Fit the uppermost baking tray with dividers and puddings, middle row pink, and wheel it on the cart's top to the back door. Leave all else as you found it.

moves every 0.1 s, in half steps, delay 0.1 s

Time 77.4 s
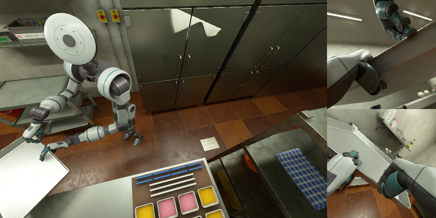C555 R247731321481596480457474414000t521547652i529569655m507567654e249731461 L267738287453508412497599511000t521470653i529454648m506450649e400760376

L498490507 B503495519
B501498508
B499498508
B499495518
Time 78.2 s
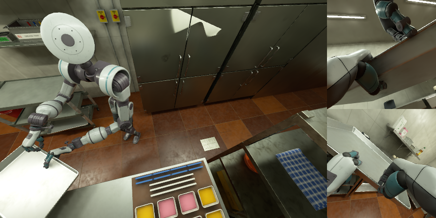C555 R257731306484596478469473409000t521547652i529569655m507567654e240731444 L282738276465508407495599510000t521470653i529454648m506450649e402760382

B497481569
B497479574
B497478576
B498478576
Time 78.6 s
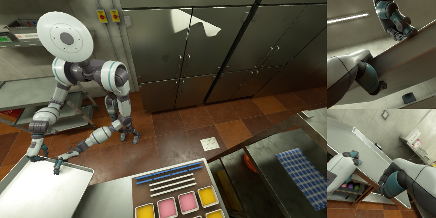C555 R280731288489596474491473404000t521547652i529569655m507567654e232731420 L311737264488508401493599509000t521470653i529454648m506450649e403760393

B498479574
B497480570
B497482565
B498484557
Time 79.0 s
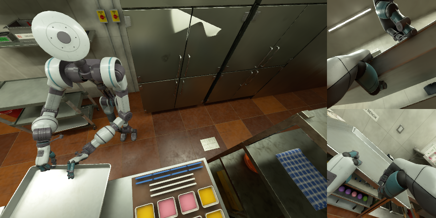C555 R301731276494596473510474404000t521547652i529569655m507567654e228731393 L336738259508508401492599507000t521470653i529454648m506450649e401760405

B498486547
B498489536
B499493524
B499497511
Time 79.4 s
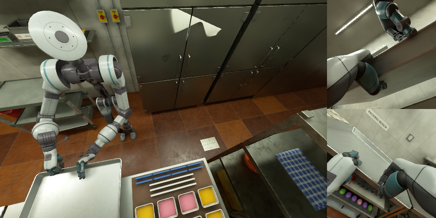C555 R320731270499596472525474407000t521547652i529569655m507567654e229731375 L357738258523508403490599506000t521470653i529454648m506450649e399760413

hold
hold
Rt506539481i499469483m499491496
hold
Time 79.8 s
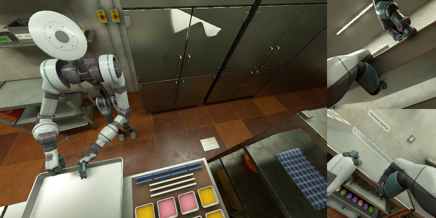C555 R321731270499596472526473407000t521547652i529569655m507567654e230731373 L359737259524508403490599506000t521470653i529454648m506450649e398760414

hold
hold
Ri498470484m501492497
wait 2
R508510493501498502500 L507512495501498502500
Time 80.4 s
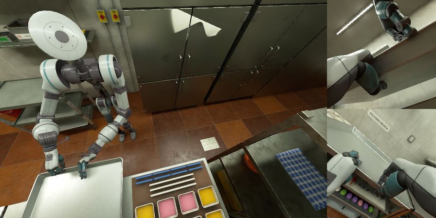C555 R321731270499596472526473407000t521547652i530569655m505567654e230731373 L359737259524508403490599506000t521470653i529454648m506450649e398760414

R516524484501496504500i499469484m501492496 L516528490501496504500
R515534482503496503500 L515536488499496503500
R512532485503496501500 L511530490e526494470
R506530494501496502500 L507528495494498500500e539492467
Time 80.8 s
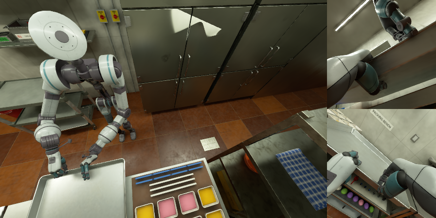C555 R324735267498596473528475407000t521548652i530569655m505568654e232732372 L361744257526513404487599510000t521470653i529454648m506450649e396760414

R504528501501498502500 L504526501e529494475
R501524502 L501520502495500498500e516496484
R499520503 L499518503
R499518503 L499516503
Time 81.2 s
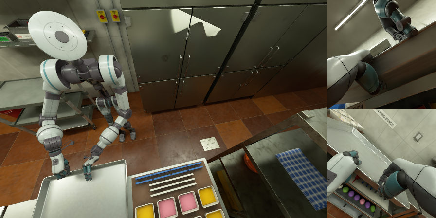C555 R325742266497597475529477407000t521548652i530569655m505568654e233733373 L362751256527515405486598511000t521470653i529454648m506450649e400759411

R501518502502498499500 L500514500
R500518500 L502512499496500499500
R500518500 L500512500
L501508502
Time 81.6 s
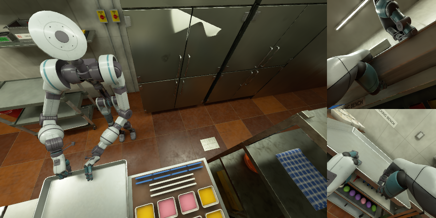C555 R325746266497597475530477407000t521548652i530569655m505568654e233734374 L362755256527514405486599510000t521469653i529454648m506450649e401759410

hold
hold
R500496500 L500496500500500500500i499519487m501504498
Rt504538481i498468483
hold
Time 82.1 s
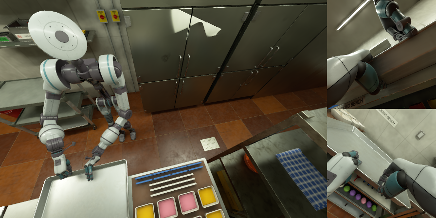C555 R325747266497597475530477407000t521548652i530569655m505568654e233734375 L362756256527513405486599509000t521469653i529453648m506450649e401759409

Lm500502499
R501500502t502524490i498480491m501495497 L500500500t506474493i499512492m500501499
Rt500504499i499497499m500499500 Lt501495499i500502499m500501500
Rt500499500i500501500m500501500 Lt500501500i500499500m501500500
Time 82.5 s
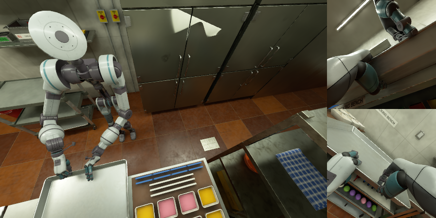C555 R325747266497597475529477407001t521547652i530569655m505568654e233734375 L362756256527513405486599509000t521469653i529453648m506449650e401759409

Lm500499500
Rt500500499i501500500m500501500 Lt501500500i500499500
Rt500499500i500500499 Li500499500m500498500
Rt500496500i500503500m500504500 Lt501503499i500496500m500496500
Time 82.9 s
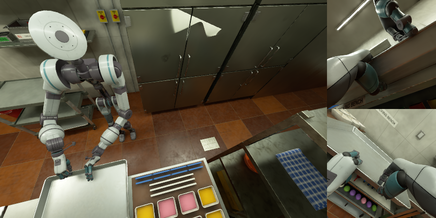C555 R325747266497597475530477407005t521545653i530571655m505569654e233734375 L362756256527513405486599509001t521471653i529452649m507449650e401759409

Rt500492500i500508499m500509499 Lt501503500i500480505m499484503
Rt500489500i500512499m500512499 Lt500504500i500464505m499478503
Rt500489500i500511499m501512500 Lt500505501i501471504m499476504
Rt500493501 Lt500506500i501480501m500480502
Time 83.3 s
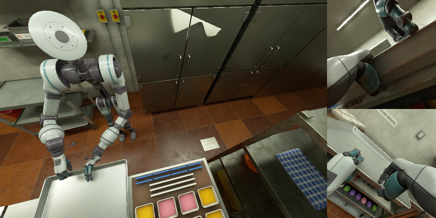C555 R325747266497597475530477407019t521538652i530579654m505578654e233734375 L362756256527513405486599509020t522474653i529433653m506434652e401759409

Ri500503501 Lt500508501i501489501m500482502
Lt500510500i500489501m500485501
Lt500510500i500489500m500487500
Li500492500
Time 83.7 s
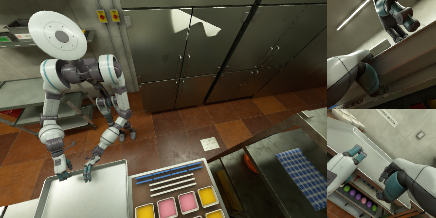C555 R325747266497597475530477407034t521531653i530586655m506585654e233734375 L362756256527513405486599509053t521483653i530410655m505410655e401759409

Lt500502500
Lt500499500
Lt500498500
R501500497 L500498513501502497500t500497500
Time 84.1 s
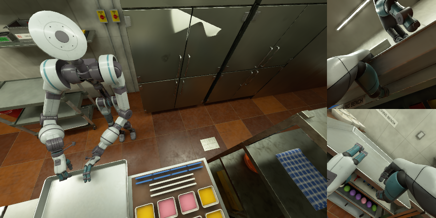C555 R325747266497597475530477407034t521531653i530586655m506585654e233734375 L362756256527513405486599509066t521488653i530402655m505402654e401759409

R503504497 L501496544505508490500t500497500
R505506496 L503494571512512487500t500497500
R506504498 L507488580516510490500t500497500e540516596
L508478578518506496500t500497500e523512596
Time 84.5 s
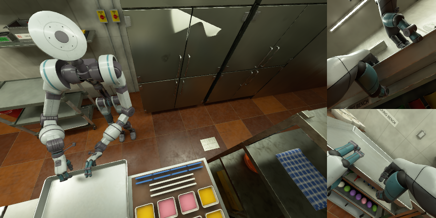C555 R325748265497597476530477407034t521531653i530586655m506585654e234735375 L362755264523516404493599515063t521485653i530402655m505402654e406761420

R500504500 L510474573519504500500e514508590
L519474561518502504500e516504577
L538468542516500503500e532498550
L555466525511498502500e557494525
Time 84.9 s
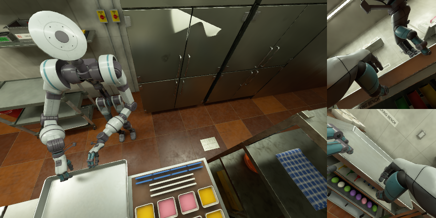C555 R325749266497597475530477407034t521531653i530586655m506585654e234735375 L365751280520530407494595530060t522483653i530402655m505402654e409763439

R502502499 L566466513510498503500e578490505
R502504495 L568472502510500503500e566490500
R502500489 L564474482507500502500
R503500478 L551484465
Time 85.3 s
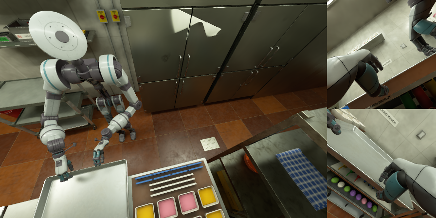C555 R326749265497597475530477407034t521531653i530586655m506585654e235735374 L380744284519540410491592539060t521483653i530402655m505402654e423761443

R507502459 L538492445
R513500440 L529498431
R515498427 L524498422t500497500
R515500423 L519500419
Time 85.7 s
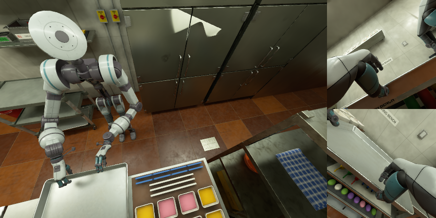C555 R328749255497597475530477407035t521530654i530586655m506585654e239735369 L388742271519540411491592539063t522486653i530402655m505402654e426760435

R516500425500500500500 L517498422t500495500
R514498425t500502499 L516498425t500495500e510484426
R516498425 L518498424t500494500e535474418
R517498422 L520498423502500499500e529474420
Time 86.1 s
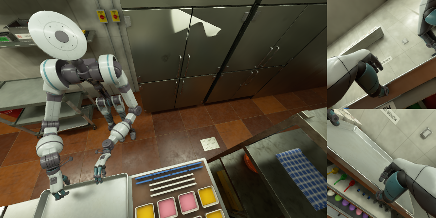C555 R331749238497597476530478407035t521530653i530586655m506585654e248733358 L391742254520540410491592539062t521485653i530402655m505402654e426758420

R516502425 L518500424t500494500e508480432
R514500430t500502500 L514498430t500494500e495482438
R511496439 L513496438500500500500t500494500e496482446
R510498450t500502500 L512498449
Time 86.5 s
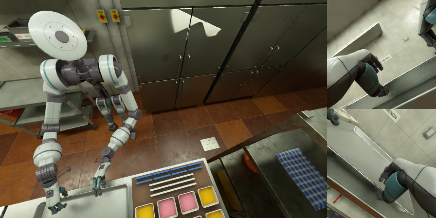C555 R335749224497597476530478407035t522530653i530586655m506585654e257730347 L395743240520541411492591540061t521484653i530402655m505402654e429753404

R509502459t499502500 L509500459t500494499
R507498470 L507496470
R504498486 L504496486
Lt499494499
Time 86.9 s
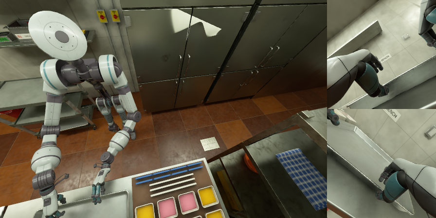C555 R337749214497597476530478407034t521531653i530586655m506585654e263727342 L397742229520540411492592539060t522483653i530402655m505402654e428750395

hold
L499496503t499494500
hold
hold
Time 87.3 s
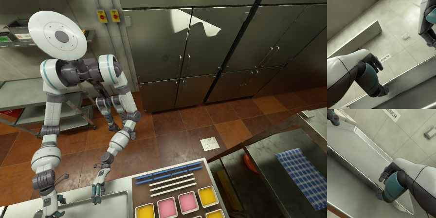C555 R337749214497597476530477407034t521531653i530586655m506585654e263727341 L397743229520540411492591539060t521482653i530402655m505402654e428750395

hold
hold
R497460516i500496500m500498501 L503476539496502499500t500497499i500497500m500497500
R495424535t501500500i500494500m500496500 L510452577490506497500t500501500i500494500m500494500
R506416549i500494500m500495500e478488499 L529436583489514493500t500507500i500491500m500491500
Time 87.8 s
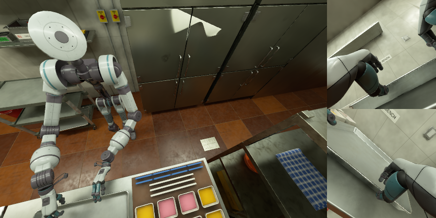C555 R336744216497597476530477407032t521532653i530584655m506584655e262727342 L397739234519538410492592538059t521480653i530401655m505400654e429751398

R523440555i500494500m500495500e490496501 L550440571490524491500t500514500i500489500m500489500e611480557
R544468559502502499500m500495500e506508506 L573456559495526491500t500516500i500489500m500489500e632464556
R560488562502502499500t500505499i500497499m500499499 L589476554499526492500t500515500i500489500m500489500
R570498567t501519496i499489496m500495498 L597486553506526492500t500513500i500489500m500489500
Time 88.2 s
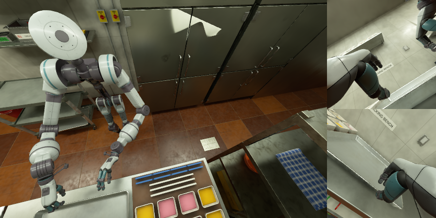C555 R340733227498597475529477407026t522532653i530577655m506579655e260726342 L406728248508532406502594533083t521493653i530389655m505389654e450748412

R571500571499502498500t499503500i500499500m500498500 L598488557510524492500t500510500i500491500m500490500
R574502574t499501501i500502501 L598486557513520494500
R574504572t500502500i500500501m500499500 L597488555514518493500
R573504570501502497500t502520494i499487496m500494498 L598488551519516493500
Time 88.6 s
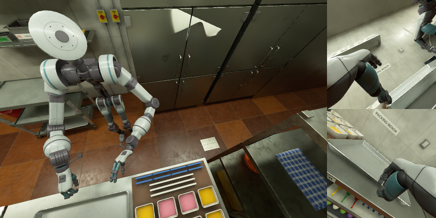C555 R358733244499597475528476407016t521539653i530575654m506576654e267733346 L429725262493539408515591538111t521508653i530377655m505376654e476735426

R573506570t500500501i500502500m500501500e543524513 L598490551521514493500e591412555
R573504570t499494502m500502501e544520512 L596488551521512493500e581410557
R574504572500502500500e550522515 L592490553521508495500e568414555
R573502570499502498500e554522515 L592484553517502494500e548432559
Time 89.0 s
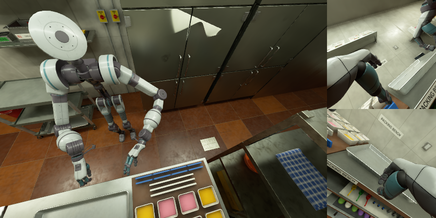C555 R372734257500597475527476407010t522544652i530573654m506575654e276738350 L447724272487551415523585547111t521508653i530377655m505376654e495717438

R573504570501502497500e553522518 L588492552513498495500e536442560
R570504567 L576492541517500494500e550412540
R569502565499500498500 L564488531523506492500e563378516
R568504563e535500496 L564488531528506490500e563360510
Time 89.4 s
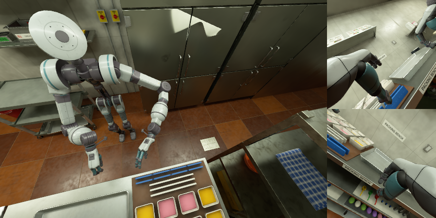C555 R389734275501597475525475406016t521540653i530576654m506576654e288743354 L467721284488563423528576558111t521508653i530377655m505376654e505701450

R567510566502502499500e531496487 L570494537535504490500e553360511
R569500565501502497500e546502499 L580484542535500490500e541362513
R571504571501502497500e559512518 L586486546537498489500
R574504572499502498500e565512522 L579488545533492493500
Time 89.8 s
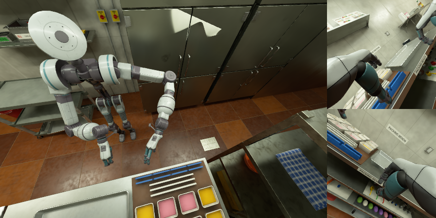C555 R405736289503597475523475406016t521540653i530576654m506576654e297743354 L482720293491581441534558574111t521508653i530377655m505376654e517672452

R576502571e565510524 L567490536531484498500
R573504570501500497500e566510526 L556492527530478500500
R573506570501502497500e564508526 L550490523528474503500
R573506570499502498500e564506526 L546492522527472503500
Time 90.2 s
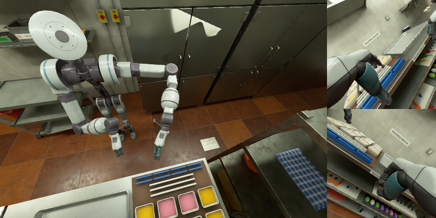C555 R421737305504597475522475406016t521540653i530576654m506576654e311746359 L496719301498592461525538589111t521508653i530377655m505376654e519655455

R575502569e555488500 L548490523525472504500
R574504572501500497500e545468465 L546492524525474506500
R572502568e544454444 L546492522527476503500
R548504547501500497500e534464458 L531498515520482502500
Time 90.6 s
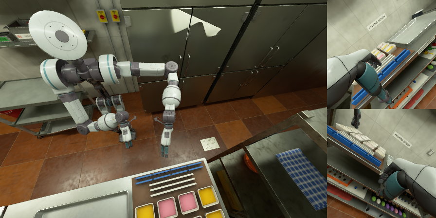C555 R437738321505597474521474406016t521540653i530576654m506576654e323743359 L507717307500598480506520598111t521508653i530377655m505376654e520651456

R519502517e515484482 L513498506
R501500504502500499500e503496497 L501498502
R498498501
L498500501500500500500
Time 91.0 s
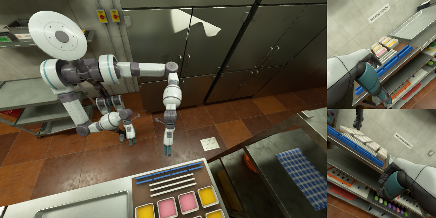C555 R441738325505597474520474406016t521540653i530576654m506576654e327738354 L510717309500599486500514599111t521508653i530377655m505376654e520651455

hold
hold
R501500497 L500502500
hold
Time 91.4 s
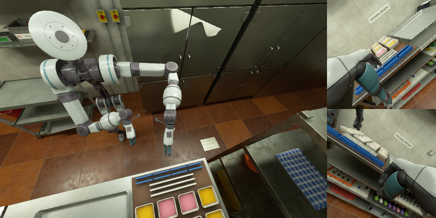C555 R441738325505597475520474406016t521540653i530576654m506576654e327738354 L510717309500599486500514599111t521508653i530377655m505376654e520651455

hold
hold
hold
B502502500
B506505500
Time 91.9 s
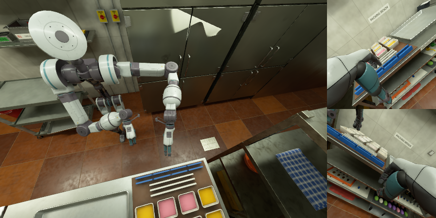C555 R442738325505597475520474406016t521540653i530576654m506576654e327738354 L510717309500599486500514599111t521508653i530377655m505376654e520651455

B512510500
R503504497 B518516500
B523521501
B528525501
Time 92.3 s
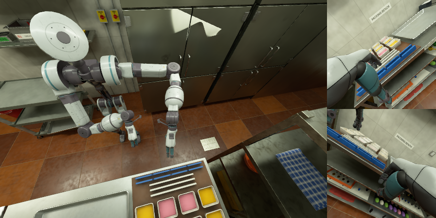C555 R447738320506597475520474406016t521540653i530576654m506576654e332738350 L515717305501599486500514599111t521508653i530377655m505376654e525651452

B532528501
B535531500
B538533500
L501502497 B540535501
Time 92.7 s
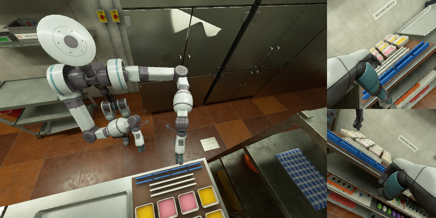C555 R463738309506597475520474406016t521540653i530576654m506576654e347738339 L531717293500599486500514599111t521508653i530377655m505376654e539651441

B541537501
B541537501
B541536501
B540535501
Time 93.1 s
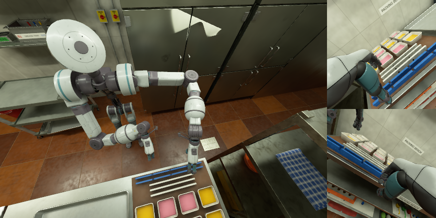C555 R483738295505597475521474406016t521540653i530576654m506576654e366738325 L552718279500599486499514599111t521508653i530377655m505376654e558651428

B538534501
B536532501
B532528500
B528525500
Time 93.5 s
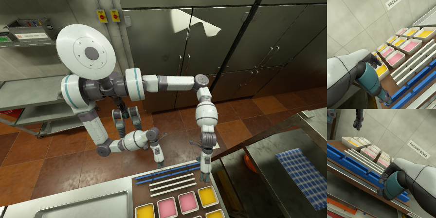C555 R501738282505597475521474406016t521540653i530576654m506576654e385738312 L570718267500599486499514599111t521508653i530377655m505376654e576651415

B523521500
B519516501
B513511501
B507507500
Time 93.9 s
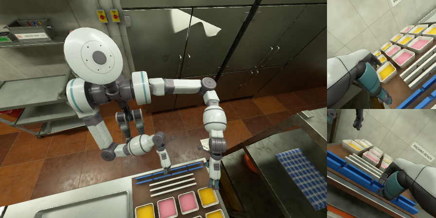C555 R512739274505597475521474406016t521540653i530576654m506576654e396738303 L580718259500599486499514599111t521508653i530377655m505376654e588651407

hold
hold
hold
hold
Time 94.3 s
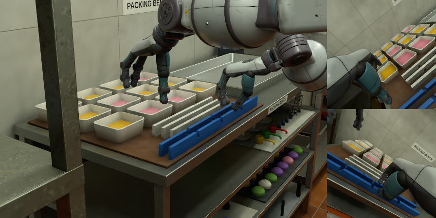C519 R550598551479597515421474555016t521540653i530576654m506576654e653598608 L489577515490599510568514428111t521508653i530377655m505376654e583511402

hold
hold
hold
hold
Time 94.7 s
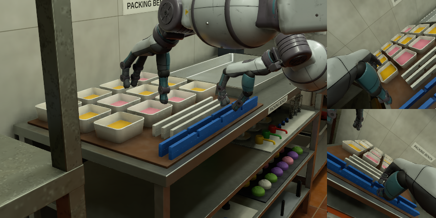C519 R550598551479597515421474555016t521540653i530576654m506576654e653598608 L489577516490599510568514428111t521508653i530377655m505376654e583511402

hold
hold
R494512504e494490519
R487524510e489482535
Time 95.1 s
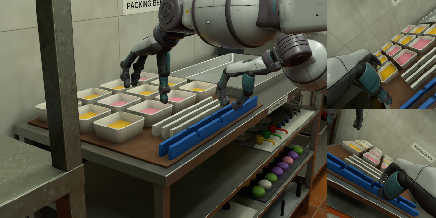C519 R550598551479597515421474555016t521540653i530576654m506576654e653598608 L490577516490599510568514428111t521508653i530377655m505376654e583511402

R485530513e495488526
R488528512e505498513
R496524505e509504504
R503520499
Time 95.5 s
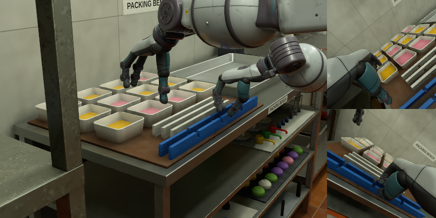C519 R547604553479597515421474555016t521540653i530576654m506576654e652596613 L489577516490599510568514428111t521508653i530377655m505376654e583511402

R507516494e513514490
R510510493e515518485
R510514493
R507520494
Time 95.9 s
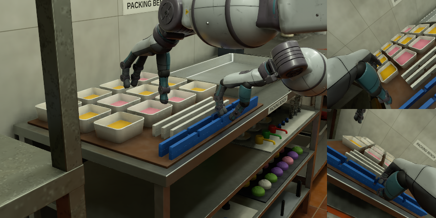C519 R549607552479597515421474555016t521540653i530577654m506577654e655598611 L490577516490599510568514428111t521508653i530377655m505376654e583511402

R503520497i500499500
hold
hold
hold
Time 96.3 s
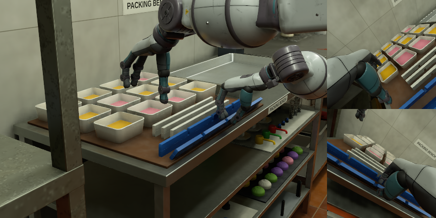C519 R549609551479597515421474555016t521539653i530576654m506576654e656600611 L489577516490599510568514428111t521508653i530377655m505376654e583511402

hold
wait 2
R502498501
hold
R500500500
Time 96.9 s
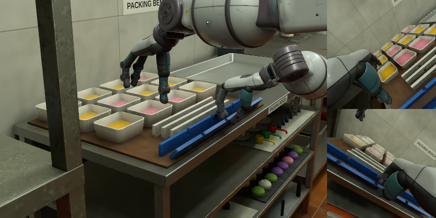C519 R550609552479597515421474555016t521539653i530576654m506576654e656599611 L490577516490599510568514428111t521508653i530377655m505376654e583511402

hold
hold
hold
Rt500504500i500497500m500497500
